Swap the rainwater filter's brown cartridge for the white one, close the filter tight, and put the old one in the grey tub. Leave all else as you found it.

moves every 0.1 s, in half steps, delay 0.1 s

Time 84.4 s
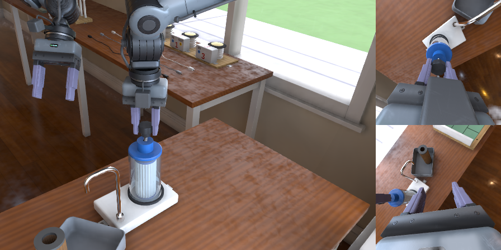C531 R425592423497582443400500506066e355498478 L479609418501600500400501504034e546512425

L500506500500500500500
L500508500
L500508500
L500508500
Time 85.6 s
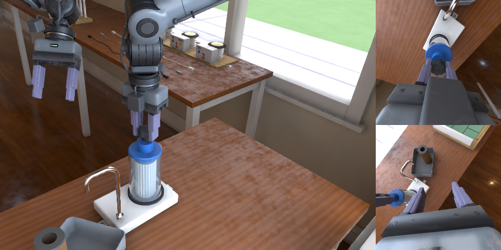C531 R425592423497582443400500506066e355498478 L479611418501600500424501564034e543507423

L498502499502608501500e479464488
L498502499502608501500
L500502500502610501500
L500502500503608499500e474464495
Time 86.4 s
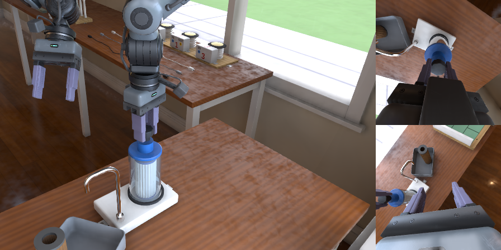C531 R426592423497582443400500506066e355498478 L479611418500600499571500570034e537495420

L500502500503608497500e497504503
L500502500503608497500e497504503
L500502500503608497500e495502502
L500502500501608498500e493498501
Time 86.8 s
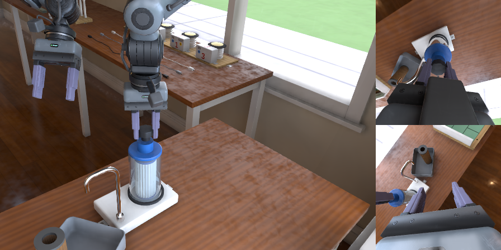C531 R426592423497582443400500506066e355498478 L479611418500600500600500494034e537496420

L500502500501608498500e495502502
L500502500501608498500e497504503
L500502500500608500500e497502501
L500502500500608500500e496500500
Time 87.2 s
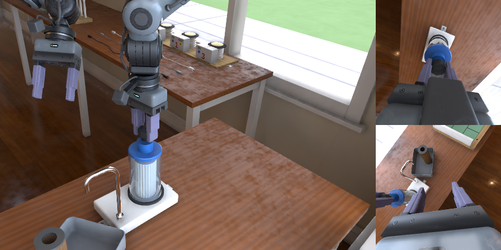C531 R425592423497582443400500506066e355498478 L479612418501600501563500422034e536496420

L500502500500608500500e496498500
L500502500502608501500e496500500
L500502500502608501500e500500500
L500500500502608501500e500506500
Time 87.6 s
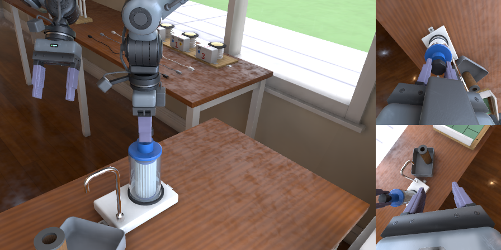C531 R425592423497582443400500506066e355498478 L479612418501600500485500401034e536495420

L500500500502608501500e498498499
L500498500503608499500e494492499
L500498500503600499500
L500498500503562499500
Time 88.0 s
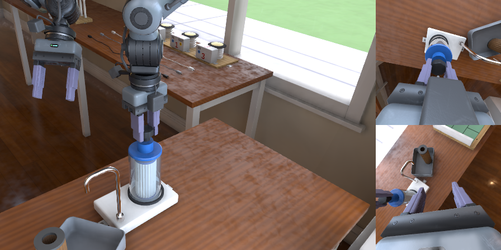C531 R425592423497582443400500506066e355498478 L479612418500600500417500444034e535493419

hold
hold
L500498500501500498500
L500498500501500498511
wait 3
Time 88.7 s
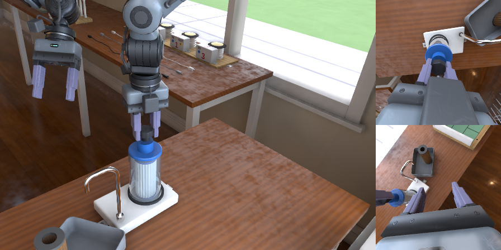C531 R425592423497582443400500506066e355498478 L479612418500600500408500460034e534492419

hold
hold
L500500500501494498500
L500500500500456500500
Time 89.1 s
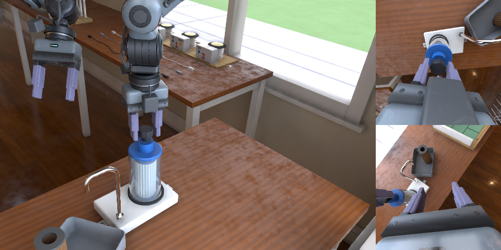C531 R425592423497582443400500506066e355498478 L479611418501600500409501459045e534492419

L500500500498416499500
L502502501498400499500
L499500502500398500500
L501500498500398500500
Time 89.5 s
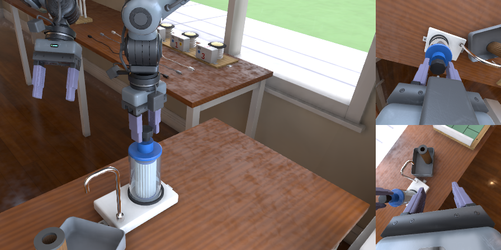C531 R425592423497582443400500506066e355498478 L479611418501600500450501413045e539500420

L501500498498398499500
L500500500498398499500
L499500502498398499500
L500502500498398499500
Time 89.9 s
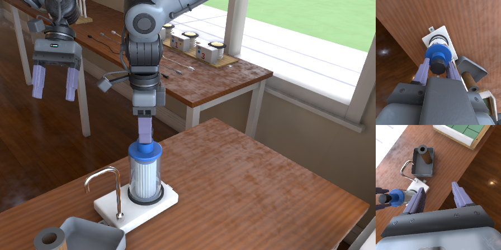C531 R425592423497582443400500506066e355498478 L479611418501600500526500404045e543507423

L500502500498398499500
L500500500498398499500
L500500500498398499500
L500500500499396502500
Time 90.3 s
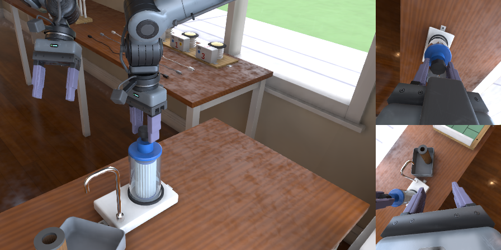C531 R425592423497582443400500506066e355498478 L479611418501600500582499443045e545512425

L500500500499396502500
L502500501498398499500e501512507
L499500502498398499500e496496498
L498500499498398499500e498498499
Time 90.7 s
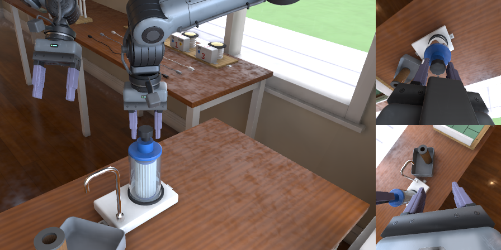C531 R425592423497582443400500506066e355498478 L479611418501600500596499528045e547517427

L500500500500398500500e498500499
L499500502500396500500e499502502
L498500499498396499500e499500502
L500500500498398499500e498498499
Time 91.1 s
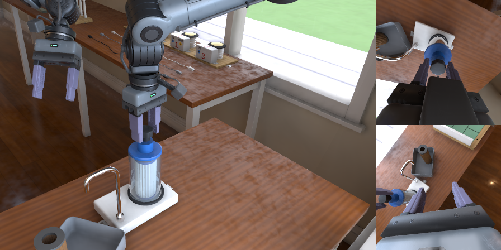C531 R425592423497582443400500506066e355498478 L479611418501600500547499588045e546517428

L501500498500398500500e502502501
L501500498500396500500e501498498
L500500500498404499500
L499498502498442499500
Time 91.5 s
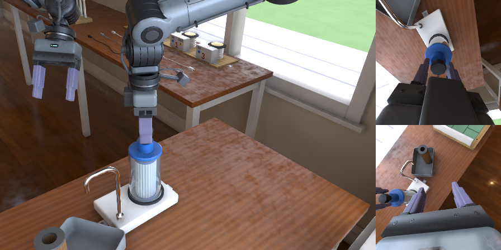C531 R426592423497582443400500506066e355498478 L479611418501600500471500596045e546518428

L501500503500480500500
hold
hold
L500502500500502500460
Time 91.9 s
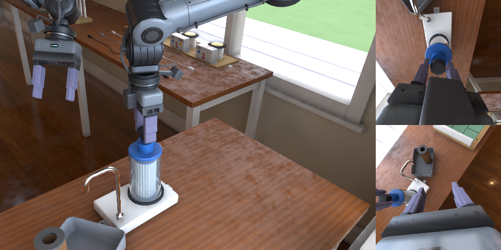C531 R425592423497582443400500506066e355498478 L479611418501600500454500589045e547519428

L500500500500502500460
L500500500500500500460
hold
L500500500500500500464
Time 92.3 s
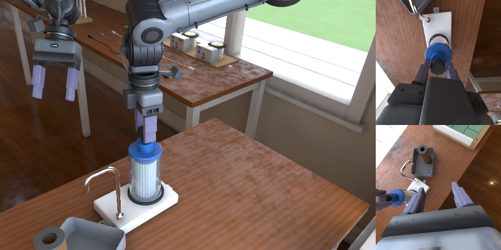C531 R425592423497582443400500506066e355498478 L479611418501600500455501589035e547519428

hold
L500500500500508500500
L500500500502546501500
L500500500502586501500e492472483
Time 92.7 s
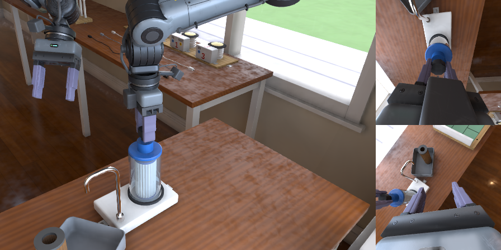C531 R425592423497582443400500506066e355498478 L479611418501600500462500592034e547518428

L500500500502604501500
L500500500502606501500
L500500500503606499500
L500500500503606499500
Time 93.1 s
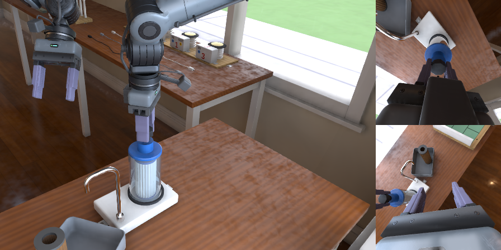C531 R426592423497582443400500506066e355498478 L479611418501600499538500592034e545511424

L500500500503606499500e480464486
L500500500503606499500
L500500500503606499500
L500500500501606498500
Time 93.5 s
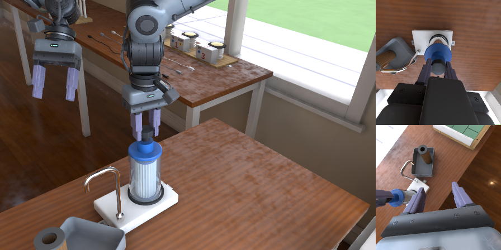C531 R425592423497582443400500506066e355498478 L479611418500600500594500535034e542503421

L500500500501606498500
L500500500501608498500e468460492
L500500500501608498500e474466495
L500500500501606498500e485486500
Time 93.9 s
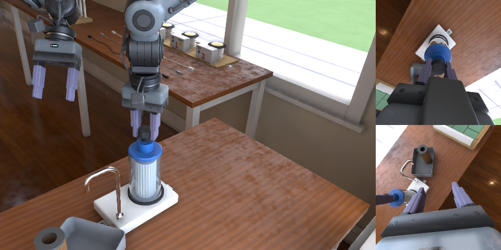C531 R426592423497582443400500506066e355498478 L479611418500600501589500455034e537496420

L500500500501606498500e493496501
L500500500500606500500e496500500
L500500500500606500500e500500500
L498500499500606500500e502506501
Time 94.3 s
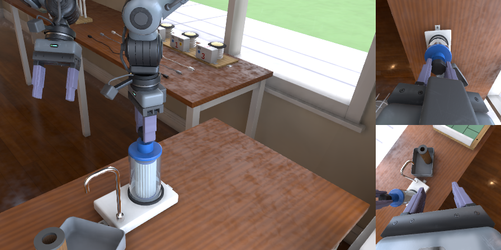C531 R425592423497582443400500506066e355498478 L479611418501600500528500404034e536495420

L500500500502606501500e500502500
L500500500502608501500e498496499
L500500500502608501500e496502500
L500500500503606499500
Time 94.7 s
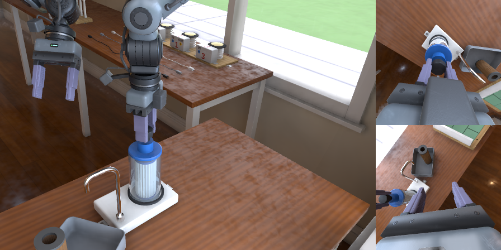C531 R425592423497582443400500506066e355498478 L479612418501600500448500415034e536495420

L500500500503606499500
L500500500503600499500
L500500500503562499500e482486501
L500500500501520498500
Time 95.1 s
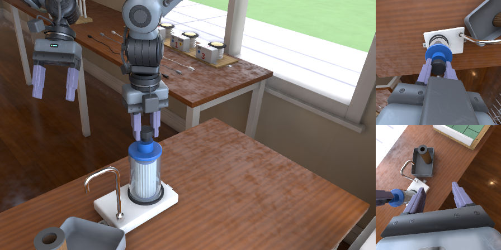C531 R425592423497582443400500506066e355498478 L479612418500600500404500473034e532490419

hold
hold
L500500500501500498511
hold
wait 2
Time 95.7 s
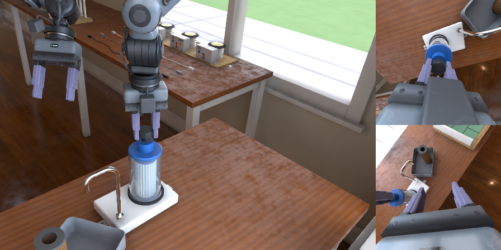C531 R425592423497582443400500506066e355498478 L479612418500600500403500477034e532490419

hold
hold
L500500500500474500500
L500500500498432499500
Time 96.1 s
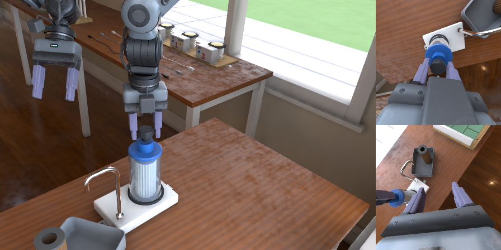C531 R425592423497582443400500506066e355498478 L479612418501600500403501477045e532490420

L502502501498404499500
L500500500498394499500
L500500500498394499500
L500500500497394501500
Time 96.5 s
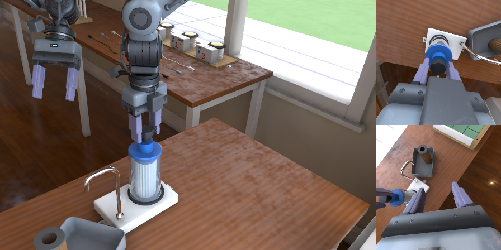C531 R426592423497582443400500506066e355498478 L479611418501600500446501416045e538498420

L500502500499394502500
L500502500500394500500
L500500500498394499500
L500500500498394499500
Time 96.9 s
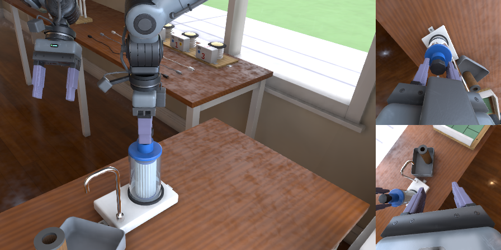C531 R425592423497582443400500506066e355498478 L479612418501600500525500403045e543506422

L500500500500394500500
L498500499498392499500
L500500500498394499500
L500500500498394499500
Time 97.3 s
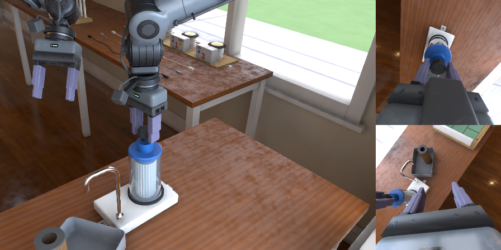C531 R425592423497582443400500506066e355498478 L479612418501600500588499453045e545514426

L500500500498394499500
L500500500498394499500e505514509
L500502500500394500500e503506503
L499500497498394499500e500500500
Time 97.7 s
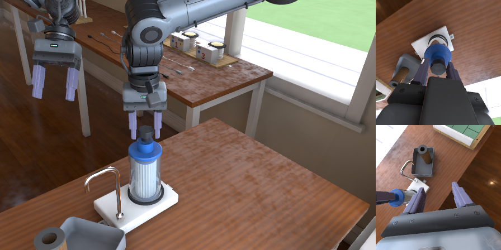C531 R425592423497582443400500506066e355498478 L479612418501600500595499532045e546518428

L500500500498394499500e500500500
L499500502498394499500e502502501
L500500500498394499500e502500501
L500500500500394500500e502502501
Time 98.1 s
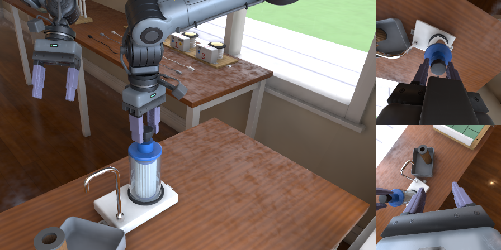C531 R425592423497582443400500506066e355498478 L479612418501600500541499591045e546518428

L500500500500394500500e502500501
L502500501498392499500e499496497
L500500500498418499500
L500500500500462500500e500498500
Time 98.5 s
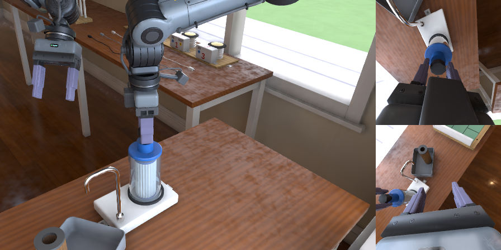C531 R425592423497582443400500506066e355498478 L479612418501600500463500593045e546518428

hold
hold
hold
L498500499500500500460
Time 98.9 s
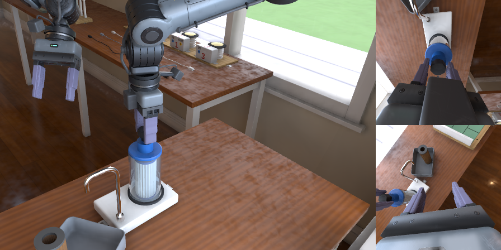C531 R425592423497582443400500506066e355498478 L479612418501600500455500589045e546518428

L498500499500500500460
L500500500500500500460
hold
hold
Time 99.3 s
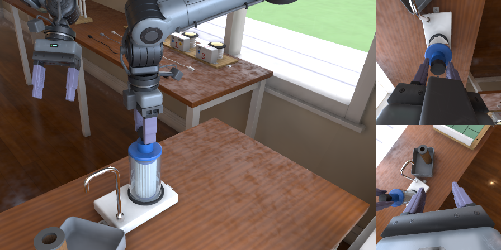C531 R425592423497582443400500506066e355498478 L479612418501600500455500589035e546518428

L500500500500500500490
L500500500500524500490
L500500500500568500490
L500500500502598501500
